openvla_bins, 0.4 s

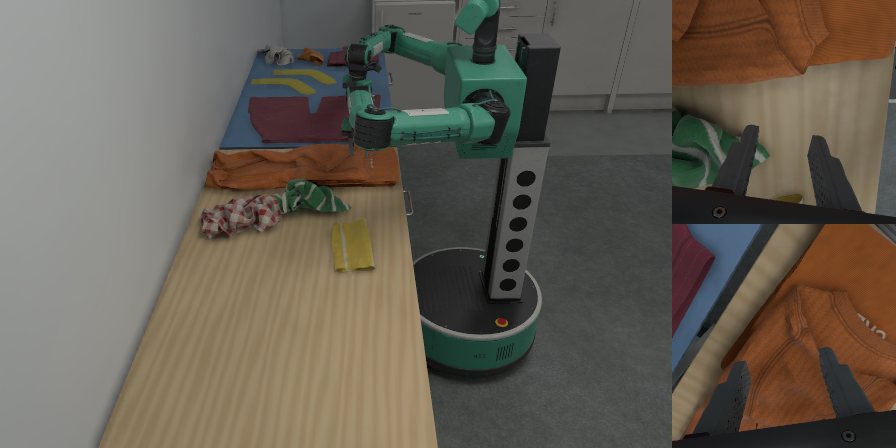R 78 -439 2253, -2 84 55, 71 40 -58, 56. L 81 -243 2044, 3 82 57, 96 13 -24, 41. Base. Camera 1896, -3 -82 -57

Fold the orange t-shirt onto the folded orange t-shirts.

129 146 140 130 92 98 109 126 128 147 128 112 119 87 128 128 128
